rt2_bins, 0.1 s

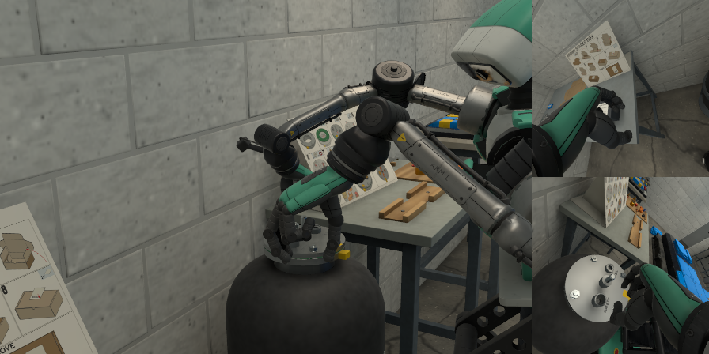R 514 -126 109, 0 0 -100, -36 -93 0, 16, tips 17 25 107, 17 68 107, 6 43 74, -9 40 65, -21 39 60. L 339 399 231, 0 -1 -100, -99 -17 1, 44, tips 15 -17 125, 24 -76 125, 6 -77 125, -10 -40 66, -22 -39 60. Base. Camera 104 1205 567, 33 -91 -26, -94 -34 -3

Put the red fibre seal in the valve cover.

0 125 128 128 128 128 162 213 128 128 128 128 128 128 128 128 128 128 128 128 128 128 128 128 128 128 128 128 128 138 128 128 128 128 128 128 128 128 128 128 128 128 128 128 128 128 128 128
